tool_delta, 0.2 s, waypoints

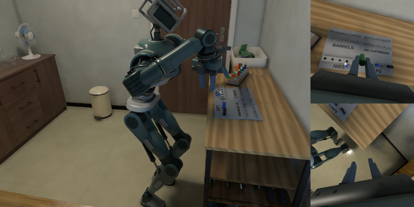R 200 374 870, 13 98 12, 70 0 -71, 36. L 416 496 1332, 52 84 -15, -28 0 -96, 18. Base. Camera 1486, -2 45 89, 100 5 0

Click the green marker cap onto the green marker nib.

R500500500 L527389516501483498482 B500500500
